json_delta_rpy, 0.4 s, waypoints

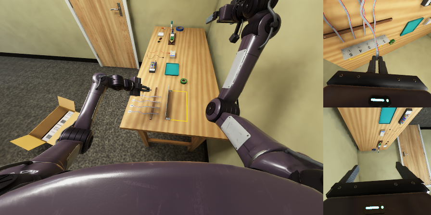R 745 -286 529, 86 7 -50, -5 100 4, 110. L 630 88 188, 35 -69 -64, 84 -7 54, 7. Camera 127 0 729, 55 -1 -84, -1 -100 0

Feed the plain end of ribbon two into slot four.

{"right": {"position": {"x": 1.6, "y": -1.1, "z": -1.6}, "rotation": {"roll": 0.1, "pitch": 0.1, "yaw": 0.0}}, "left": {"position": {"x": -22.8, "y": -55.0, "z": -76.9}, "rotation": {"roll": -0.4, "pitch": -0.7, "yaw": -0.4}}}
